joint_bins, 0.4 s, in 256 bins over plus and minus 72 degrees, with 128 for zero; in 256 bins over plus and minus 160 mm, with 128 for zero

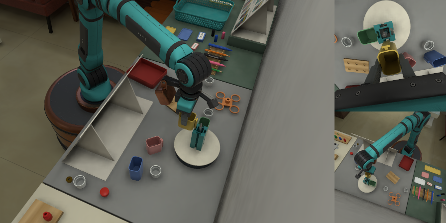R joints 13 14 82 0 84 154, 782 -165 184, 0 0 -100, 22 -98 0, 40. Base. Camera 1049 -690 932, -35 52 -78, 81 58 3

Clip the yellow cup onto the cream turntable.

128 128 129 128 126 128 70 128 128 128
